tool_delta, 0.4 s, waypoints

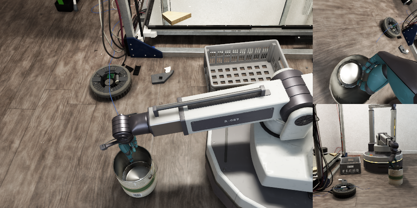R -220 1016 512, 18 90 -40, -37 44 82, 31, tips 15 24 122, 21 71 123, 4 70 123, -12 71 119, -27 77 107. Camera 1239, -9 79 60, 99 11 0

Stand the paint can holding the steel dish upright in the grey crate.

R484553470495507515501t500500499i500501500m501501500r500500500l500496500
